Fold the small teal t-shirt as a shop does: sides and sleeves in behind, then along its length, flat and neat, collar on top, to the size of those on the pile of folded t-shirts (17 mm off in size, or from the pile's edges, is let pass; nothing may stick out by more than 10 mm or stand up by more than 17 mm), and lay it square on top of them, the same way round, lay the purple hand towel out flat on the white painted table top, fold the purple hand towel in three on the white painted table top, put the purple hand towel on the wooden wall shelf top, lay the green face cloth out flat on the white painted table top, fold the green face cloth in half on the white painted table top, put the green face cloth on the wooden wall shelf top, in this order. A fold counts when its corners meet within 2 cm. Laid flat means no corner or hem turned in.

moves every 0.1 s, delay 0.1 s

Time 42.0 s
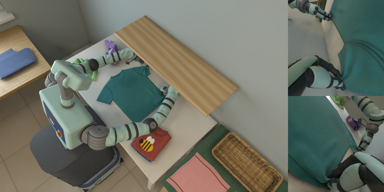C559 R535815436511599509435500576000t511530605i518539605m503540605e506772356 L504815502531588535420504560000t514462605i519451605m503459606e405779476

R499501499501500502500t503516493i499499498m500504499 L499500499t501487493i498507496m501497498
R499502499t501492499i500517501m500521501 L499501499t499514500i499491500m500484500
R499501498t501483500i500523501m500524501 Lt499522500i499485500m501478500
R500499497t502480500i500524499m500520499 Lt499527499i499483500m501480499
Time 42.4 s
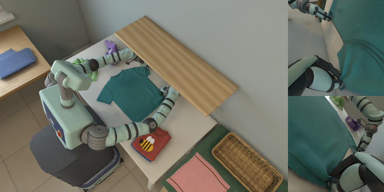C559 R535816436509599510435498576016t512526604i518552605m503556606e506773357 L504816502531588535420504560013t513470605i518444605m503446606e405780476

R501499497t501482499i499519498m500510499 Lt500517499i500490500m501488499
R501499497t501488499i499513498m500503500 Lt500507499m501496500
R500498496i500502500 Lt500501500
R500499496t500499500i501498501 Li500501500
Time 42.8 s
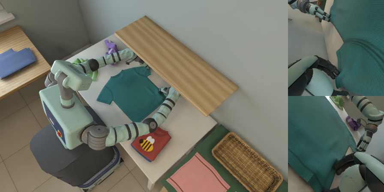C559 R536816435509599510435498576047t513508603i517571604m503565605e506773356 L504816503531588535420504560040t513487604i518435605m504435605e405780476

R500499497t500517499i500488501m500496499 L499499499
R501499497t502531494i500481498m500492497 L499500500
R501500497t503537489i499477495m500488496
R500499497t502524493i500484496m500490498 L499500500
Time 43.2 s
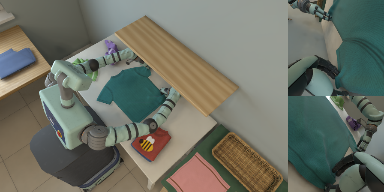C559 R537817434509599510435498576009t514534599i517552603m503558603e506773356 L504816503531588535420505560039t513486604i518435605m504435605e406779475

R500498497t500505499i500495499m500494500
R500499497t499497503i500499501m500498502
Rt499495503
R499499499t499494503i500499501 L499501500
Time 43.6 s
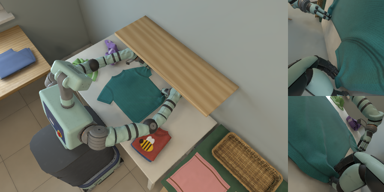C559 R537817434509599510435498576005t514535601i517552604m503553604e506773356 L504816503532588535420505560039t513486604i518435605m504435605e406779475

R499500499
Rt500496502i500500501m500499501
Rt500496502i500501501 Li500500501
hold
Rm500499500 Lt500499500
hold
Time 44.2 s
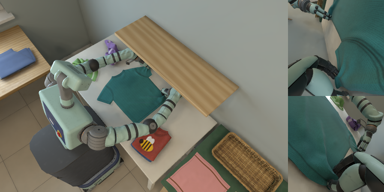C559 R537816433509599510435498576009t513530604i517551605m503551605e506773356 L505816503532588535420505560038t513486604i517436606m504435605e406779475

hold
R500494499 L498493499t500495500i500507500m500505500
R500487499499501499500t500495500i501503500m500503500 L497487498
R498484500499505499500t500493500i501505500m500506500 L497485497500497501500m500505500
R497486499499510500500t500493500i500505500m500506500 L496486496499494501500t500499500m500501500
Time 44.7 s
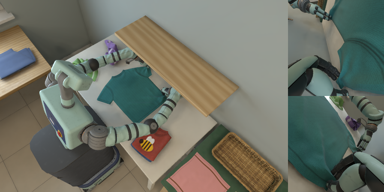C559 R538813434510599509437499578015t513526604i518554605m503554605e507771354 L504813502530588535419504558029t513482604i517442606m504440605e405779477

R498490498500514501500 L496489496497492501500t500493499i500507498m500502499
R499494498500517502500 L497493496496491501500t500499500i500500499m499502500
R499495498500518502500 L498495497497491501500t500497499i500504499
R499495498501519502500 L498495497497490501500t501491498i500507498m500504499
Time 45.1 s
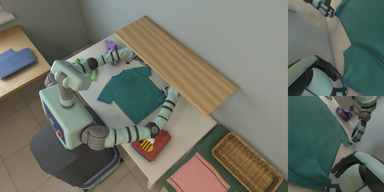C559 R537810433510599506458499591024t513521604i517557605m503557605e509772347 L503810501524590535412505547023t513479604i517445605m503442605e404778478

R499495499501519502500 L498494496496490501500t500498500i501500500m500501500
R500496498500518502500 L498495496496490502500t500502501i500495501
R500496498500518502500 L498496496496490502500
R499496498501518501500 L499496497497490501500i500496501m500499500
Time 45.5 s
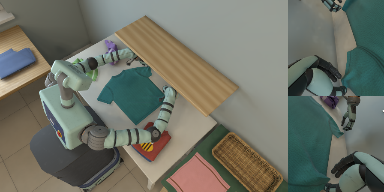C559 R538809432508600503486498599024t513521604i517557605m503557605e510771342 L503809500516593533405505532022t513477604i518444605m503443605e404778478

R500496498501518501500 L499495497497490501500m500499500
R500496498500518502500 L499496496496490501500
R500497498500519502500 L499496496496490501500
R500497498500519502500 L499496497497490501500
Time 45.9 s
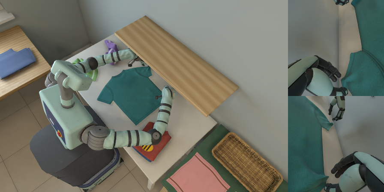C559 R538808432506600502515497599024t513521604i517557605m503557605e511770338 L503808498510595530402505517024t513479604i518443605m503442605e405777477

R500497497500518502500 L500497497497490501500
R500497497500518501500 L500497497497490501500
R500497497500518501500 L500497497496490501500
R500498498500519502500 L500498496496491502500
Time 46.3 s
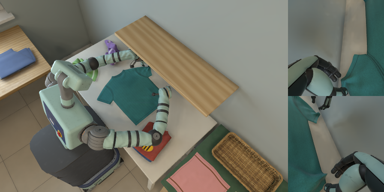C559 R539807431504600500542498591024t513521604i517557605m503557605e511768337 L503807497504597525400504501024t513479604i518443605m503442605e407776476

R501498497500519502500 L500498497497490502500
R501498497500518502500 L500497497497490501500
R501498497500518501500 L500497497497491501500
R501498497500517501500 L500498497497491501500
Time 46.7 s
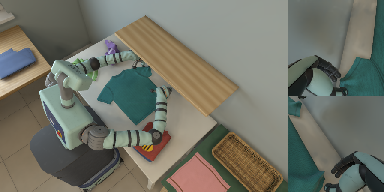C559 R540807429501600500566499575024t513521604i517557605m503557605e511767338 L504807496498598520401501486024t513479604i518443605m503442605e409775475

R500498498500513501500 L500499498497493501500
R499498498500509501500 L500498498498495500500
R499498499500505500500
L498498499500499500500
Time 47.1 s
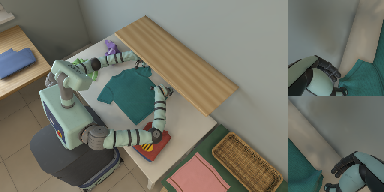C559 R540807429500600500576500565024t513521604i517557605m503557605e511767339 L504807495496598517402500478024t513479604i518443605m503442605e411775473

hold
hold
R497500500t500501500i500498500m500498500 L502501499499501500500t500498500i500502500m500502500
R496502502t500503500m500499500 L504503500498501499500t500495499i500503499m500501500
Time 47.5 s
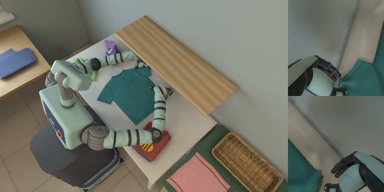C559 R540808429500600500576500565023t513521604i517557605m503557605e511767339 L505807495496599516402499478023t513478604i518443605m503443605e412774473

R495506503501499500500t501512497i500492498m500496499 L506506500497501498500t500499500i500501500m500502500
R494508504502499499500t500501500i500499500m500499500 L506509500496502497500t500495499i500503499
R495510503t500508498i500494498m500497499 L504510500497501498500t500501500i500499500
R497510501t499495502i500503501m500501501 L502511500498500499500
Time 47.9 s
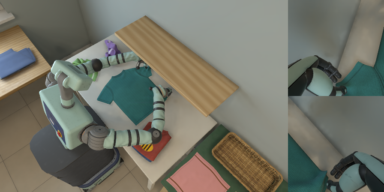C559 R538812431501600501576498565014t513527603i517553604m503555605e510770340 L508812496499599512402501480017t513474604i518446605m503444605e414774471

R498509500e499503504 L500509500i500499501
R499507500 L499506499
L498503499
hold
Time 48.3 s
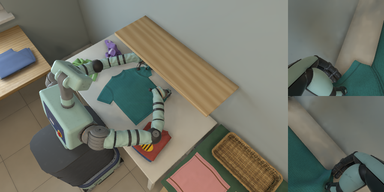C559 R538815431501600501576498565019t512524605i517555605m503555605e510771340 L509815496499599511402501480020t513477604i518444606m503444605e414775470

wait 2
R499499499
R499501499 L498500499
R498501500 L498501499
R498501500 L498501500
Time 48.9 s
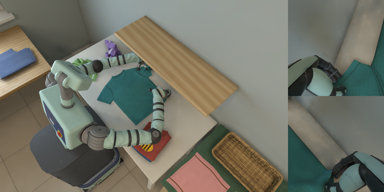C559 R538816431501600501576498565019t512524605i517555605m503555605e510771340 L509816496499599511402501480020t513477604i518445606m503444605e414775470

R499501500 L498500500
L498501499
hold
L498501500
